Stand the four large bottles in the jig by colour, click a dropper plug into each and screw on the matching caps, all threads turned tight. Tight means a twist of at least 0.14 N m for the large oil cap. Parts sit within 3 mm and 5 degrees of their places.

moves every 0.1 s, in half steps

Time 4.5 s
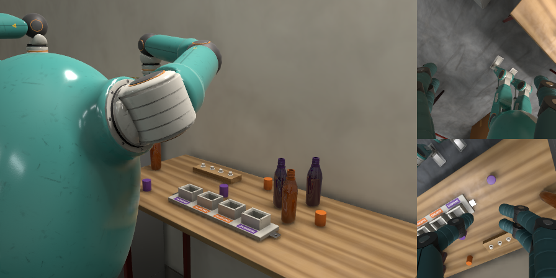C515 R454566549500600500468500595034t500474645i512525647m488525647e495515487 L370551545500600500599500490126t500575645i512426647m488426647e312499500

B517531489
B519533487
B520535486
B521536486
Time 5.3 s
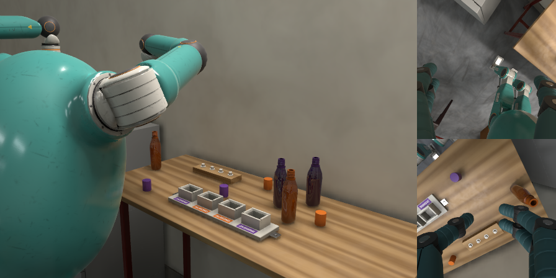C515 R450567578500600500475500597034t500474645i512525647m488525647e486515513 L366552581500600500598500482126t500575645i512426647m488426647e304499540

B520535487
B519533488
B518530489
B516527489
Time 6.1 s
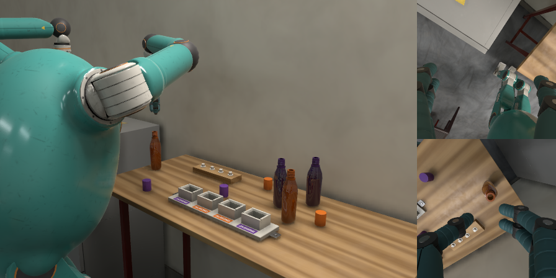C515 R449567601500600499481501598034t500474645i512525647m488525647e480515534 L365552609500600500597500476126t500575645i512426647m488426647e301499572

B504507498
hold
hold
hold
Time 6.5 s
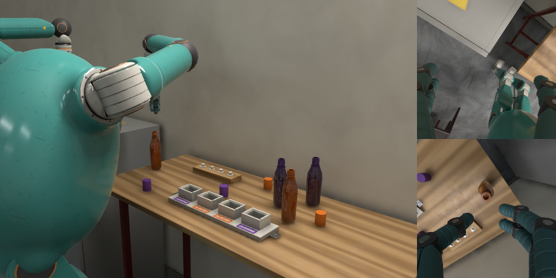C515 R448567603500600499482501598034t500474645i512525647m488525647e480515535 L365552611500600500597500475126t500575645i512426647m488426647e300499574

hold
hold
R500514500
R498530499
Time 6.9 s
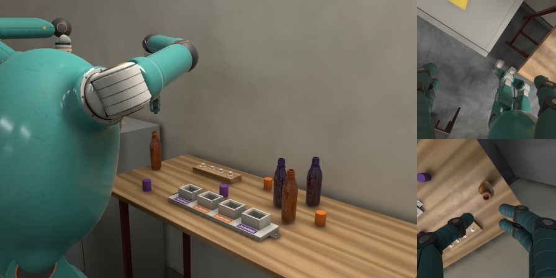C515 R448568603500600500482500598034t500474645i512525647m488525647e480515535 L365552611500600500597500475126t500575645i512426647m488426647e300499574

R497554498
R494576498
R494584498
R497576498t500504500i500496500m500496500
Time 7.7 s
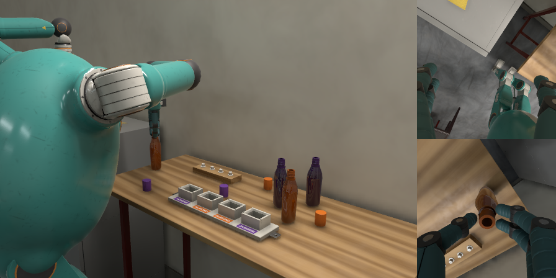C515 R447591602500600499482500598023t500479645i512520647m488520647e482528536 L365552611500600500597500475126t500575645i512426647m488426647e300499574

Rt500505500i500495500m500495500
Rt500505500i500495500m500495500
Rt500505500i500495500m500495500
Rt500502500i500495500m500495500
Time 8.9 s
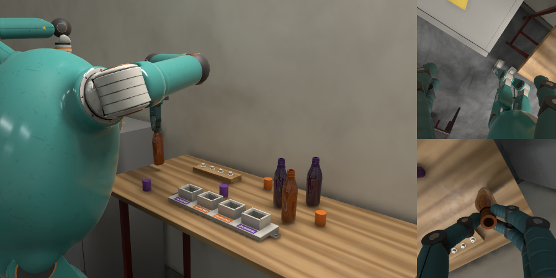C515 R451583595500600500471500596010t500486645i512513647m488513646e489524533 L365552611500600500597500475126t500575645i512426647m488426647e300499574

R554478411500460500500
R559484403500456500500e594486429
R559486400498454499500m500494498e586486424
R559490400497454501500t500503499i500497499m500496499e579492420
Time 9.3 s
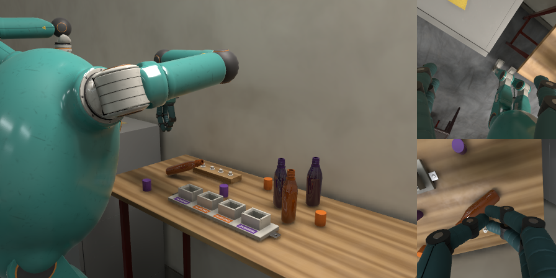C515 R463579574501600501442500582000t500495641i512506644m488506644e508521518 L365552611500600500597500475126t500575645i512426647m488426647e300499574

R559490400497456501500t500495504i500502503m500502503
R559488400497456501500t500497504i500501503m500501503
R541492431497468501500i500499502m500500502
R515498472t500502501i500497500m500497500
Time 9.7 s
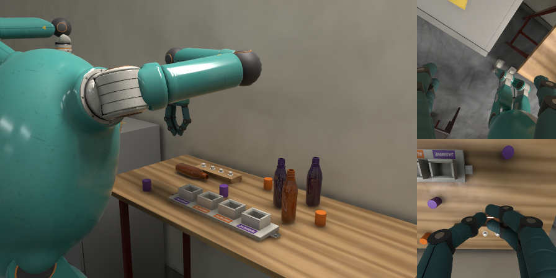C515 R474577557500600500423500564000t500492645i512506647m488507647e522520500 L365551610500600500597500475126t500575645i512426647m488426647e300499574

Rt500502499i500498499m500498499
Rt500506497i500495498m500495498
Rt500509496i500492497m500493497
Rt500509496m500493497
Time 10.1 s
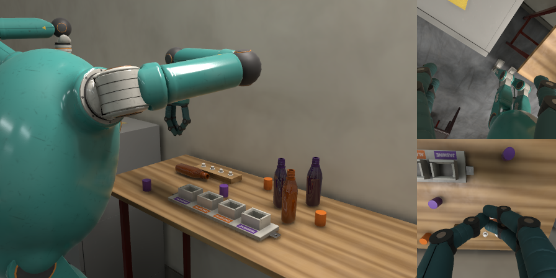C515 R473577557500600500423500564000t500495644i512503646m488503645e522521500 L365552611500600500597500475126t500575645i512426647m488426647e300499574

R502496501500496500500t500504498i500497499m500498499
R503490507500488500500t500488502i500514502m500513502
R509492515500470500500t500470502i500528502m500525502
R518504528500444500500t500469502i500533501m500532501
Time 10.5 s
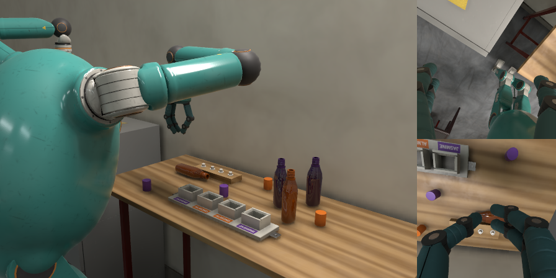C515 R475576560500600500414500550023t500478646i512519648m488518647e521520501 L365552611500600500597500475126t500575645i512426647m488426647e300499574

R527520540500420500500t500474500i500527499m500527500
R531530548500404500500
R533536552500394500500e490522520
R533540552502392501500e487520520
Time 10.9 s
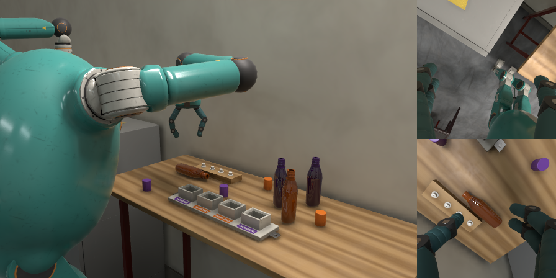C515 R482583570500600499402500481063t500460646i512539646m488539647e520525505 L365552611500600500597500475126t500575645i512426647m488426647e300499574

R533542549503398499500i500501500
R529546544501408498500
R522544533500430500500
R512534519500460500500
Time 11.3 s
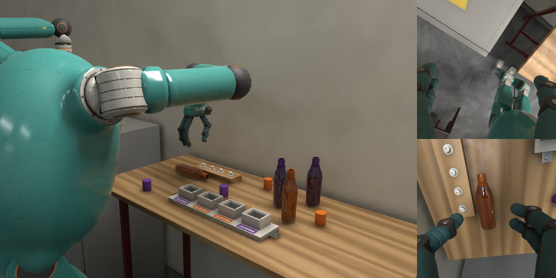C515 R487592578499600499429499430064t500459646i512540646m488539647e517531509 L365552611500600500597500475126t500575645i512426647m488426647e300498574

R505522508501482498500
R502510501
hold
hold
hold
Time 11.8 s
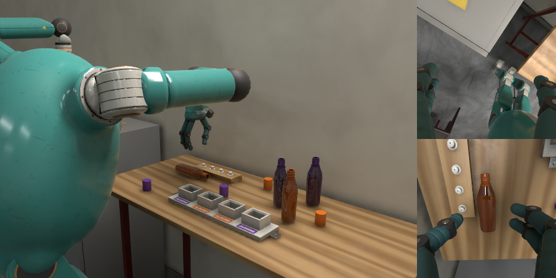C515 R487594579500600500432500427064t500459646i512540646m488539647e516533510 L365552611500600500597500475126t500575645i512426647m488426647e300498574

R494508506502500504500
R488520511506500506500
R482532517508500510500
R477538521510500511500
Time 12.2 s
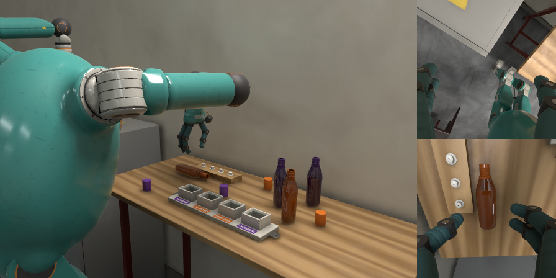C515 R484599582495600504432500427064t500459646i512540646m488539647e516536510 L365552611500600500597500475126t500575645i512426647m488426647e300498574

R476542523511500512500
R476544523511500512500
R474544522511500512500e496530502
R476544523511500512500
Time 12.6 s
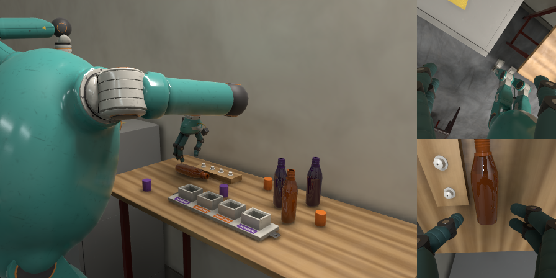C515 R479608587486598512432500427064t500459646i512540646m488540647e515543510 L365552611500600500597500475126t500575645i512426647m488426647e300499574

R477544521510500511500
R480544520511498509500
R485544512
R495540504503500502500
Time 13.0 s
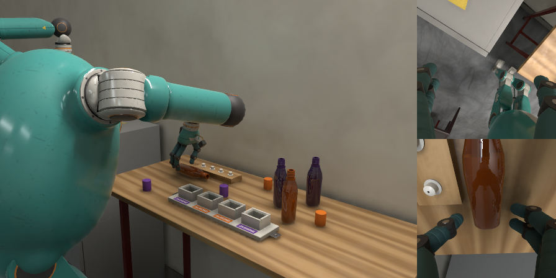C515 R475617590481597517433500426064t500459646i512540646m488540647e513550511 L365552611500600500597500475126t500575645i512426647m488426647e300499574

R499530502
R500522500
R500510500
R501504498
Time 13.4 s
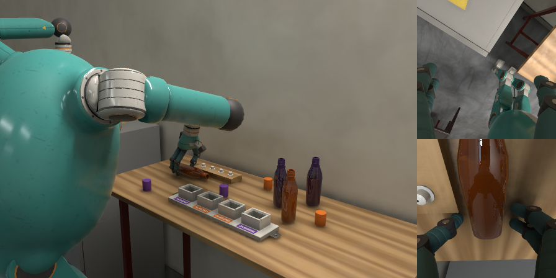C515 R475621590481596518433500426064t500459646i512540646m488540647e512553510 L365552611500600500597500475126t500575645i512426647m488426647e300499574

hold
Rt500505500i500495500m500495500
hold
Rt500505500m500495500
Rt500505500i500495500m500495500
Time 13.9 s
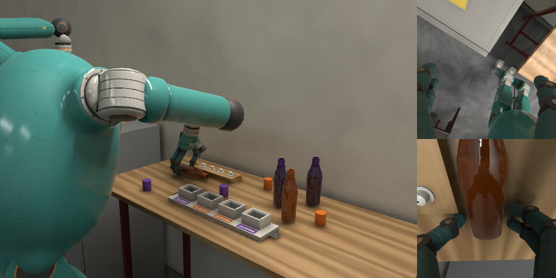C515 R475621590481596518433500426056t500464646i512537646m488535647e512553510 L365552611500600500597500475126t500575645i512426647m488426647e300499574

Rt500505500i500495500m500495500
Rt500505500i500495500m500495500
Rt500505500i500495500m500495500
Rt500505500i500495500m500495500
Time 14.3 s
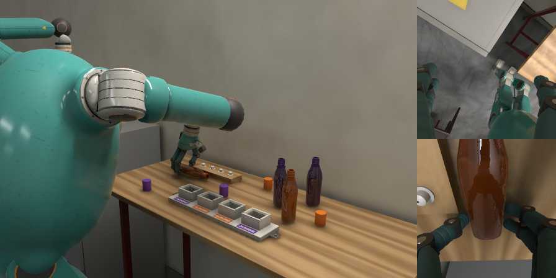C515 R475621590481596518433500426045t500469646i512532646m488530647e512553510 L365552611500600500597500475126t500575645i512426647m488426647e300499574

Rt500505500i500495500m500494500
Rt500501500i500495500m500499500
Ri500499500
Rt500507498i500497499m500495498
Rt500514496i500493498m500490497
Rt500518494i500489497m500487496
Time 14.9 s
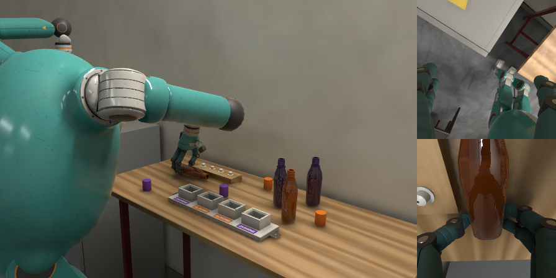C515 R475621590481596518433500426039t500472645i512528646m488528646e512553510 L365552611500600500597500475126t500575645i512426647m488426647e300499574

Rt500516495m500487497
Ri500489498
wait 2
R499490502
R499478502
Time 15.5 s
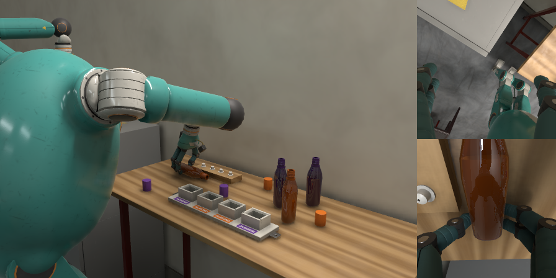C515 R475620590481596518433500426038t500473645i512528647m488528646e512553510 L365552611500600500597500475126t500575645i512426647m488426647e300499574

R500470500497498498500
R500468500493494493500
R496468502486484481500
R494468501479476470500
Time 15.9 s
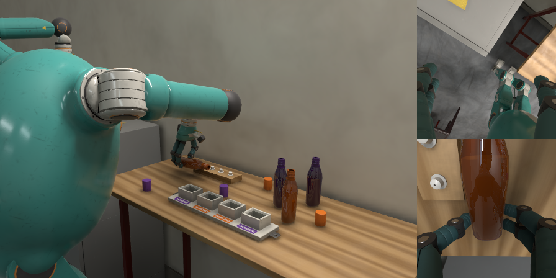C515 R475613590489599509439500421038t500473645i512528647m488528646e510548514 L365552611500600500597500475126t500575645i512426647m488426647e300499574

R491470499472470461500
R489472495471466456500e431448568
R485478493474464451500
R485482490478464448500
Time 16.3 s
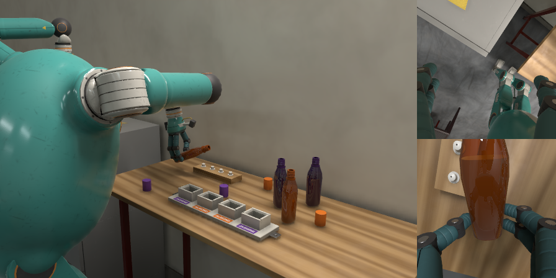C515 R473608589522597491461501408038t500473645i512528647m488528646e497538528 L365552611500600500597500475126t500575645i512426647m488426647e300499574

R484488488481464448500
R485492486484464447500
R484496485486464447500
R482500484492464445500
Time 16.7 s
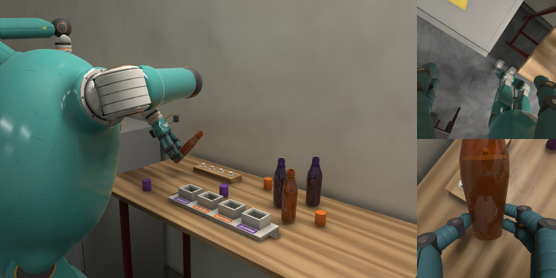C515 R471606586560579492487500401038t500473645i512528647m488528646e483534536 L365552611500600500597500475126t500575645i512426647m488426647e300499574

R481502481496464446500e433484524
R481506481499464445500e417470523
R484510480504466446500e411480522
R485518479505466447500e419510515
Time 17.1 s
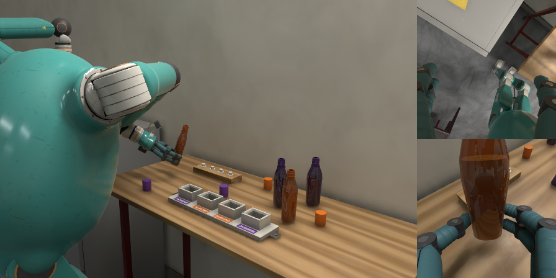C515 R468608582586549513514500401038t500473645i512528647m488528646e466530541 L365552611500600500597500475126t500575645i512426647m488426647e300499574

R488530481508470453500e434538508
R491536485510474461500
R494536491505484477500
R496530495i500488497e493540496
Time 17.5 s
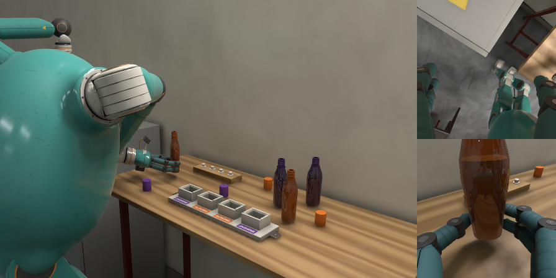C515 R466614580592526529530500405038t500473645i512528647m488528646e455539542 L365552611500600500597500475126t500575645i512426647m488426647e300499574

R500516500501500498500
hold
hold
hold
R500506500
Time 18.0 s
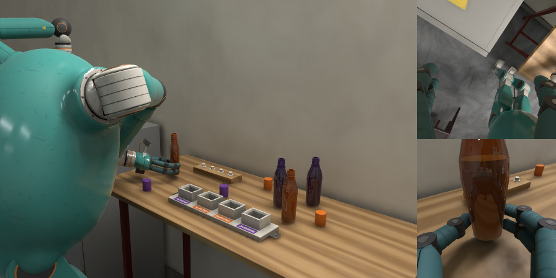C515 R466616580592526529530500405038t500473645i512528646m488528646e455542541 L365552611500600500597500475126t500575645i512426647m488426647e300499574

R500514500
R500514500
R500510500
R500510500
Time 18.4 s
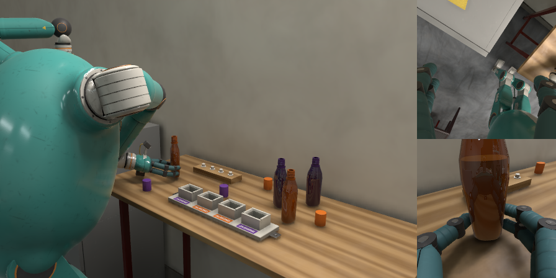C515 R466618580592526529530500405038t500473645i512528646m488528646e455545541 L365552611500600500597500475126t500575645i512426647m488426647e300499574

R500510500t500511497i500491498m500490498
Rt500504499i500497499m500497499
Rt500499500i500501500m500501500
Rt500498500i500502500m500502500
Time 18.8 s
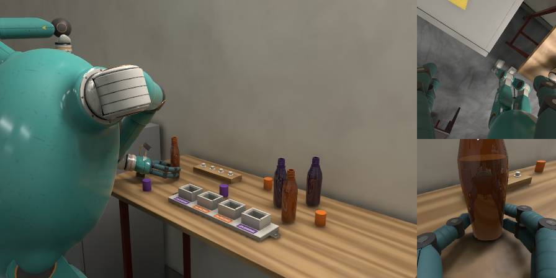C515 R466619580592526529530500405041t500471645i512529646m488529647e454546541 L365552611500600500597500475126t500575645i512426647m488426647e300499574

Rt500497500i500503500m500503500
Rt500496500i500504500m500504500
Rt500488500i500511500m500511500
Rt500490500i500509500m500509500
hold
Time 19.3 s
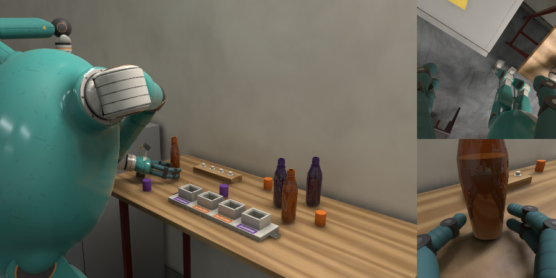C515 R466619580592526529530500405059t500462645i512538647m488537647e454546541 L365552611500600500597500475126t500575645i512426647m488426647e300499574

hold
hold
hold
R490498496
R478494493
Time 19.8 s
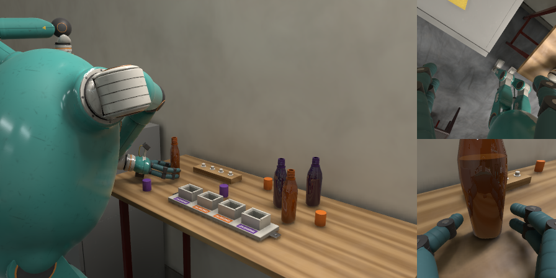C515 R465619579592526529530500405063t500459645i512540646m488540647e454546541 L365552611500600500597500475126t500575645i512426647m488426647e300499574

R466482490499500502500
R463468488498500506500
R473440490496500514500
R488410497493500522500e523384508
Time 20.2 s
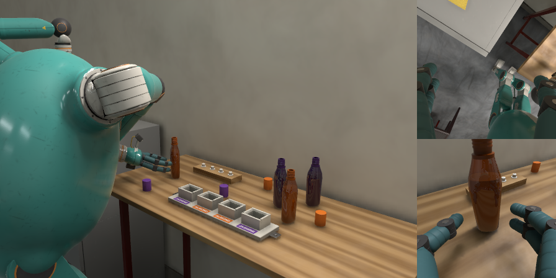C515 R458609577590534529530500405063t500459645i512540646m488540647e454539542 L365552611500600500597500475126t500575645i512426647m488426647e300499574

R497392501490500527500e520344498
R498388499491500530500e520340484
R503392499488502535500e547364471
R506400502486502541500t500504500i500496500m500496500e579392460
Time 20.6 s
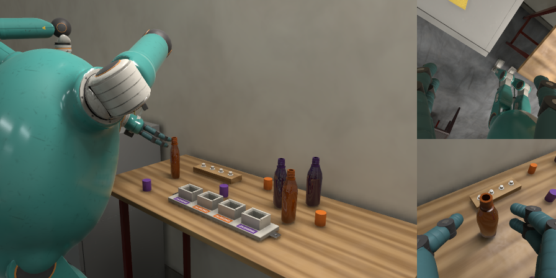C515 R458587577579556525530500405063t500459645i512540646m488540647e461507539 L365552611500600500597500475126t500575645i512426647m488426647e300499574

R516422505485500550500t500512500i500488500m500488500
R522448507482500555500t500512500i500488500m500488500
R526466507480500558500t500511500i500489500m500489500
R527474510481500559500t500504499i500497499m500497499
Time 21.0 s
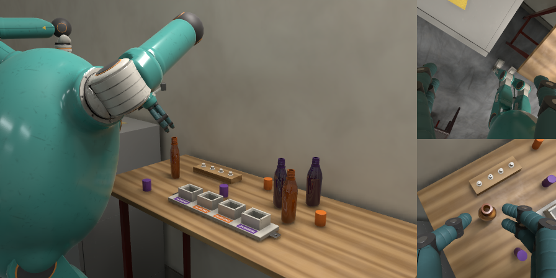C515 R462576578549585516530500405039t500472645i512528647m488528647e484496528 L365552611500600500597500475126t500575645i512426647m488426647e300498574

R528482508481500559500t500502500i500497500m500497500
R528488508483500558500t500503500i500497500m500497500
R523492508484500551500t500509498i500493499m500493499
R519494507487500544500t500502500i500499500m500499500
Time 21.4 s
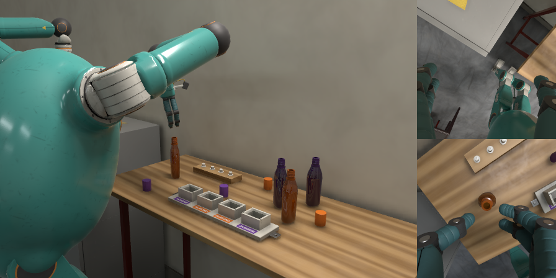C515 R466574580512599504530500405029t500477644i512523646m488523646e502503518 L365552611500600500597500475126t500575645i512426647m488426647e300498574

R514496504491500530500t500498500e525520487
R508498503494500517500i500502501
R504500500497500508500t500498501
hold
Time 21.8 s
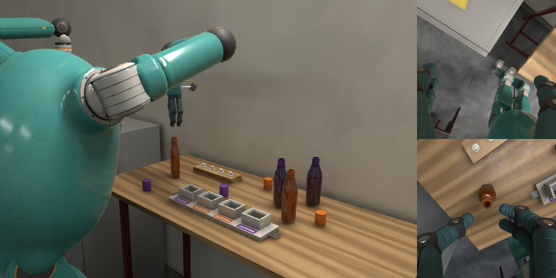C515 R468574580500600500530501405034t500474645i512525647m488525646e506506516 L365552611500600500597500475126t500575645i512426647m488426647e300499574

hold
hold
R499510502
R499522502
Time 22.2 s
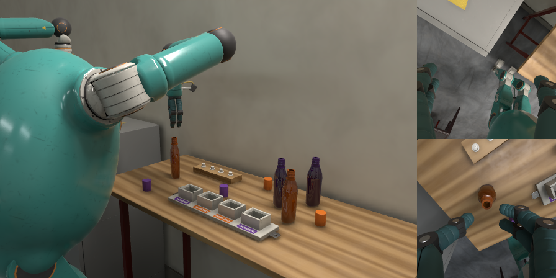C515 R468575580500600500530500405034t500474646i512525647m488525646e506507516 L365552611500600500597500475126t500575645i512426647m488426647e300499574

R499540502
R498554503
R499558502
R499552502t500504500i500495500m500496500
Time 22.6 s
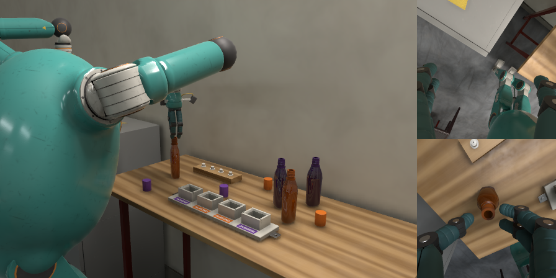C515 R467586581500600500530500405034t500474646i512525647m488525646e507513518 L365552611500600500597500475126t500575645i512426647m488426647e300499574

R500538500t500505500e497516508
R500524500t500505500i500495500m500496500e497506505
R500510500500500500500t500505500i500495500m500496500
Rt500505500i500495500m500496500
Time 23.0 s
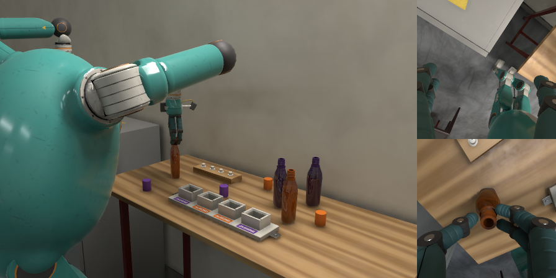C515 R467590581500600500530500405022t500481645i512519647m488520646e507515519 L365552611500600500597500475126t500575645i512426647m488426647e300499574

R500500500t500505500i500495500m500496500
Rt500505500i500495500m500496500
Rt500505500i500495500m500496500
Rt500501500i500497500m500496500
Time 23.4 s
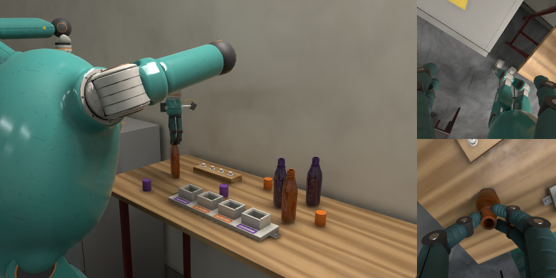C515 R467590581500600500530500405014t500485646i512515647m488516647e507515519 L365552611500600500597500475126t500575645i512426647m488426647e300499574

Ri500500499m500495500
Rt500504498i500496498m500499499
R500498500t500509496i500493497m500497498
R500490500t500510496m500497498
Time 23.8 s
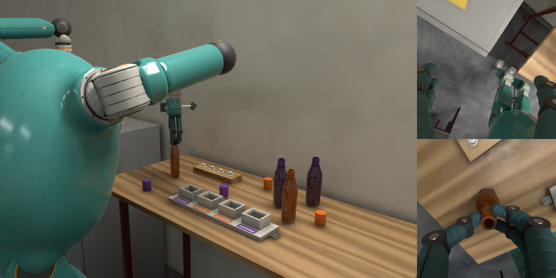C515 R467590581500600500530500405012t500486645i512514647m488515646e507515519 L365552611500600500597500475126t500575645i512426647m488426647e300499574

R501476498500502500500m500495498
R505456489500514500500t500507498
R513442472500530500500i500493498
R524446447500558500500t500508497i500492498m500493498e530450448
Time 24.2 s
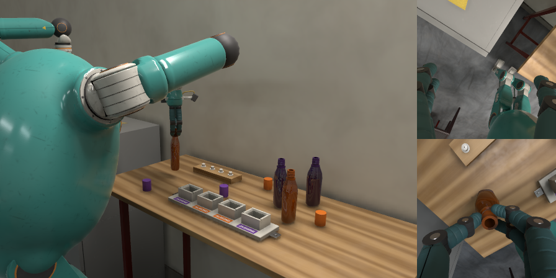C515 R469581577500600500514500401011t500487645i512514647m488515646e508510515 L365552611500600500597500475126t500575645i512426647m488426647e300499574

R537462422499584502500t500509496i500492497e541454431
R542476411499598502500t500510496i500491497m500492497e543458421
R542484411500600500500
R542490411498600499500
